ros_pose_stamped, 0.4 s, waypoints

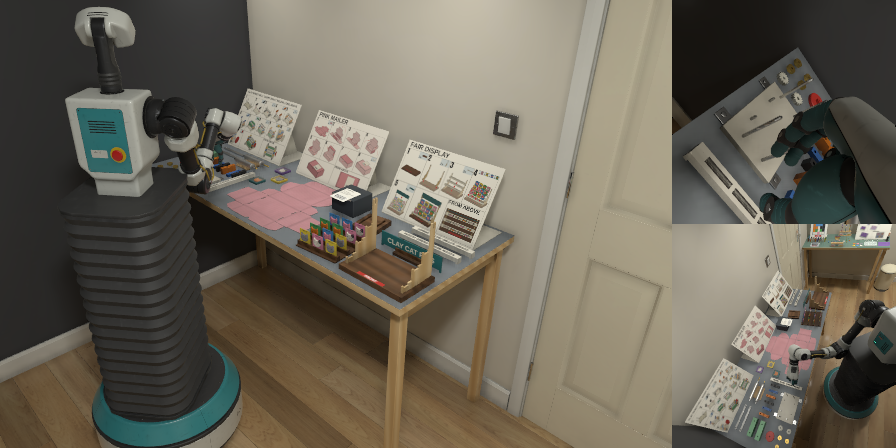R 544 -97 942, 20 0 -98, 40 91 8, 33, tips 15 23 124, 24 71 126, 6 71 125, -10 40 66, -21 39 60. Base. Camera -1560 -863 1798, 88 11 -47, 12 -99 0
pose: {position: {x: 0.5441, y: -0.0975, z: 0.9416}, orientation: {x: 0.206, y: 0.973, z: 0.022, w: 0.100}}
gripper: {position: 0.0327}
thumb: {thumb_x: 0.0147, thumb_y: 0.0230, thumb_z: 0.1244}
index: {index_x: 0.0236, index_y: 0.0707, index_z: 0.1257}
middle: {middle_x: 0.0064, middle_y: 0.0707, middle_z: 0.1254}
ring: {ring_x: -0.0099, ring_y: 0.0400, ring_z: 0.0658}
little: {little_x: -0.0214, little_y: 0.0387, little_z: 0.0600}
base: {forward: 0.0000, left: 0.0000, turn_left: 0.000}

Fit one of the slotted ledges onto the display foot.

pose: {position: {x: 0.6144, y: -0.1260, z: 0.8601}, orientation: {x: 0.334, y: 0.942, z: 0.000, w: 0.000}}
gripper: {position: 0.0324}
thumb: {thumb_x: 0.0148, thumb_y: 0.0232, thumb_z: 0.1244}
middle: {middle_x: 0.0063, middle_y: 0.0705, middle_z: 0.1254}
ring: {ring_x: -0.0100, ring_y: 0.0407, ring_z: 0.0650}
little: {little_x: -0.0212, little_y: 0.0386, little_z: 0.0600}
base: {forward: -0.0001, left: 0.0001, turn_left: 0.000}
